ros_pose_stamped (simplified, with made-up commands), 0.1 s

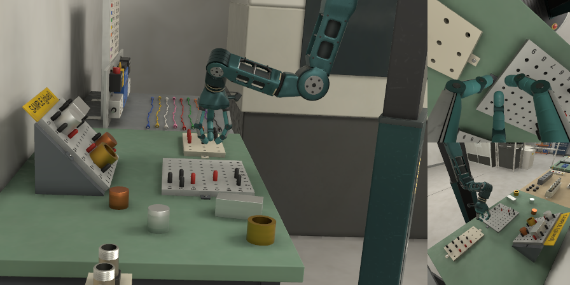R 411 78 79, -1 0 -100, -50 87 1, 24, tips 0 -21 153, 18 10 152, -18 10 152. Base. Camera -237 1686 499, 36 -90 -24, -92 -38 6
pose: {position: {x: 0.4111, y: 0.0776, z: 0.0789}, orientation: {x: 0.260, y: -0.966, z: -0.003, w: 0.002}}
gripper: {position: 0.0242}
thumb: {thumb_x: 0.0000, thumb_y: -0.0205, thumb_z: 0.1526}
index: {index_x: 0.0177, index_y: 0.0102, index_z: 0.1519}
middle: {middle_x: -0.0176, middle_y: 0.0102, middle_z: 0.1524}
base: {forward: 0.0000, left: 0.0000, turn_left: 0.000}

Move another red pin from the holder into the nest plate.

pose: {position: {x: 0.4474, y: 0.0408, z: 0.0789}, orientation: {x: 0.187, y: -0.982, z: 0.001, w: -0.002}}
gripper: {position: 0.0244}
thumb: {thumb_x: 0.0000, thumb_y: -0.0198, thumb_z: 0.1526}
index: {index_x: 0.0174, index_y: 0.0105, index_z: 0.1520}
middle: {middle_x: -0.0170, middle_y: 0.0099, middle_z: 0.1524}
base: {forward: 0.0002, left: 0.0000, turn_left: 0.000}
